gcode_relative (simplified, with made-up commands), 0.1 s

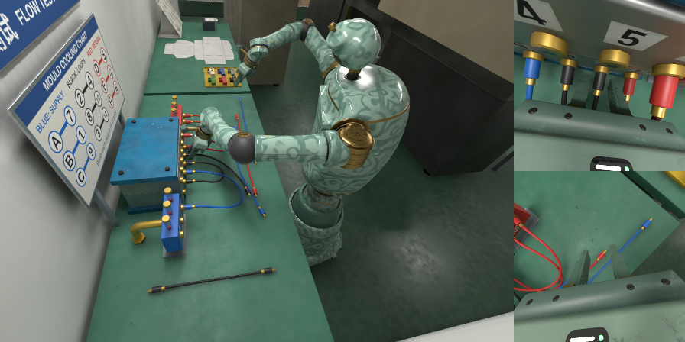R 528 -315 207, 45 -13 -88, -29 -96 0, 34. L 648 100 59, 47 15 -87, 32 -95 1, 31. Base. Camera 310 799 790, 4 -67 -74, -98 -15 9

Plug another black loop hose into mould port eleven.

G4 P0
